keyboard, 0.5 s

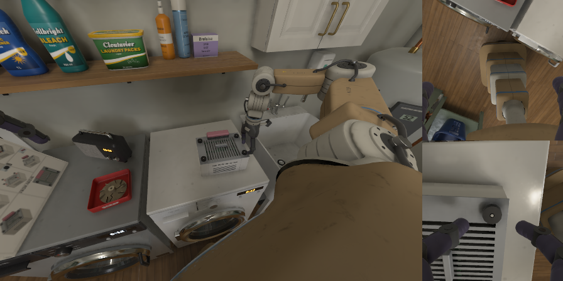R 166 483 455, 0 100 0, 20 0 -98, 51, tips 0 -34 146, 0 33 146. L -340 158 120, 0 100 0, 71 0 71, 126, tips 0 75 146, 0 -74 147. Base. Head -45 44. Camera 644, 0 70 72, 100 0 0

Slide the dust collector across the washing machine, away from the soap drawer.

R> a1 f34 w2 x14 thumb 0 9 -1 index 0 -11 -1
